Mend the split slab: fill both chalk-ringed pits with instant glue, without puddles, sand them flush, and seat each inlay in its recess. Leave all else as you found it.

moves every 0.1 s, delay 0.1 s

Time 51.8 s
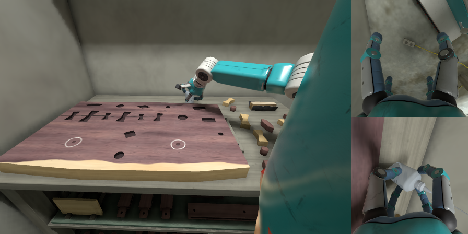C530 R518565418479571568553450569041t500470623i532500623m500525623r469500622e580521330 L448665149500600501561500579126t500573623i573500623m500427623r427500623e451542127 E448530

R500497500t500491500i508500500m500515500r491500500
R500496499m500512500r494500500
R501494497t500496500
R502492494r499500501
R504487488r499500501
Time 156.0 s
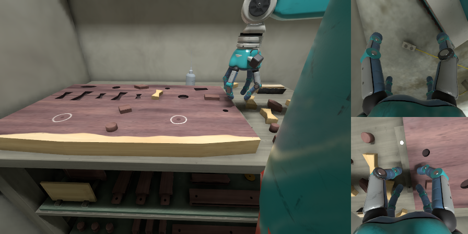C530 R551538354499600499442500582046t500470623i530500623m500530623r471500623e614481324 L448664149500600501561500579126t500573623i573500623m500427623r427500623e455542126 E448530

R553499486501500499500
R553499487e523516448
R553499487e518516448
R549505488e512515453
R543511489e506518459
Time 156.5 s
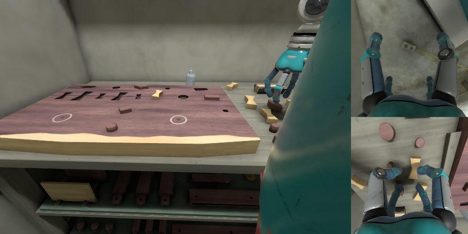C530 R580539347499600500442499582046t500470623i530500623m500530623r471500623e628489296 L448664149500600501561500579126t500573623i573500623m500427623r427500623e455542126 E448530

R529518493e501516473
R515523496
R505517498
hold
R500500500
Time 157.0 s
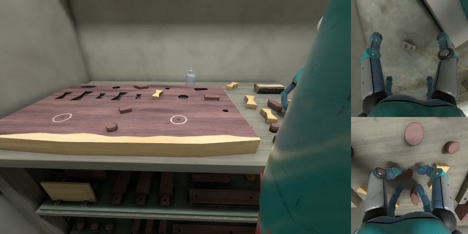C530 R591548344500600500442500582046t500470623i530500623m500530623r471500623e630495282 L448664148500600500561500579126t500573623i573500623m500427623r427500623e455542126 E448530

hold
hold
R499505500t500502500i497500500m500498500r501500500
R499511500t500505500i495500500m500495500r504500500
R499512499i495500500
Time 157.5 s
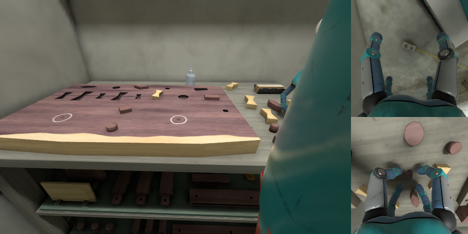C530 R591550344500600500442500582044t500471623i528500623m500529623r471500623e630496282 L448664149500600501561500579126t500573623i573500623m500427623r427500623e455542126 E448530

R500510500t500505500i495500500m500495500r504500500
R500506500t500505500i495500500m500495500r504500500
Rt500505500i495500500m500495500r504500500
Rt500505500i495500500m500495500r504500500
Rt500505500i495500500m500495500r504500500
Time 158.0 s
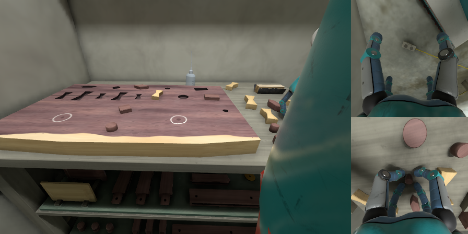C530 R591554344500600500443500582029t500479623i521500623m500522623r477500623e629498282 L448664149500600501561500579126t500573623i573500623m500427623r427500623e455542126 E448530

Rt500505500i494500500m500495500r504500500
Rt500505500i494500500m500495500r504500500
Rt500505500i494500500m500495500r504500500
Rt500505500i494500499m500495500r504500500
Rt500505500i494500499m500495500r504500500
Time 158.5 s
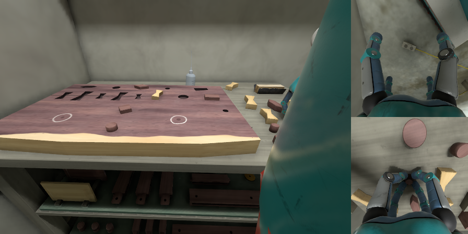C530 R591554344500600500443500582015t500486623i514500624m500515623r482500623e629498282 L448664148500600500561500579126t500573623i573500623m500427623r427500623e455542126 E448530

Rt500500499i494500500m500499500r504500501
Rt500499499i500500499r504500500
Rt500503499i497500499m500496498r502500499
Rt500507498i492500496m500490496r507500496
Rt500509497i489500494m500488494r509500495
